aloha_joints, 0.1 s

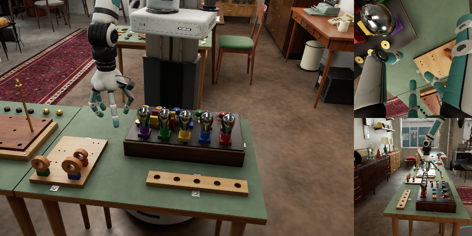R joints 1 40 111 0 29 71, 550 -10 159, 0 0 -100, 31 -95 0, 64, tips 0 -47 147, 113 -36 129, 21 29 147, -22 30 147, -112 -36 129. Torso joints 812. Base. Camera 1265 424 633, -82 -23 -53, -29 96 3
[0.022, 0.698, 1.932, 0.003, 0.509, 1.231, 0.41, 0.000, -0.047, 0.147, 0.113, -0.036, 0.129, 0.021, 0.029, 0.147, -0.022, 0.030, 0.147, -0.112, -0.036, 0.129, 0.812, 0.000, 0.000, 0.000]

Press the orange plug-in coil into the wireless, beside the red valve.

[0.031, 0.743, 1.863, 0.001, 0.535, 0.987, 0.30, 0.000, -0.036, 0.147, 0.113, -0.036, 0.129, 0.017, 0.024, 0.147, -0.017, 0.023, 0.147, -0.113, -0.036, 0.129, 0.812, 0.000, 0.000, 0.000]
